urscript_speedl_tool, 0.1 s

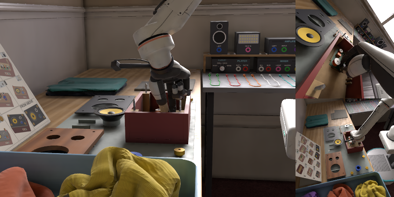R 56 296 1039, 15 98 12, 18 -15 97, 5, tips 21 53 176, 34 78 178, 9 80 177, -14 61 80, -31 59 72. Base. Camera 347, 0 23 97, 100 2 0

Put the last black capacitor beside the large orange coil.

speedl(in_tool([0.000, 0.000, 0.000, 0.00, 0.00, 0.00]), a=5)
rq_move(255)
set_thumb([-0.010, -0.054, 0.010])
set_index([0.010, 0.035, 0.010])
set_middle([0.001, 0.028, 0.006])
set_ring([0.000, 0.000, 0.000])
set_little([0.000, 0.000, 0.000])
set_base([0.000, 0.000, 0.00])
